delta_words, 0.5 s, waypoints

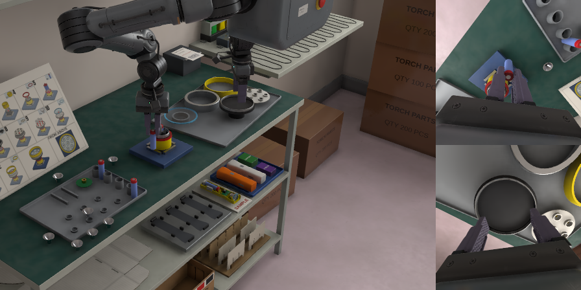R 120 1036 2036, 1 100 -1, -16 1 99, 78. L -158 984 1668, 0 100 0, -100 0 0, 17. Base. Camera 1125, 2 53 85, 100 -4 0

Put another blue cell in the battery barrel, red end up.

R right 0 L right 20 up 34 away 83 tipaway 0 close 4
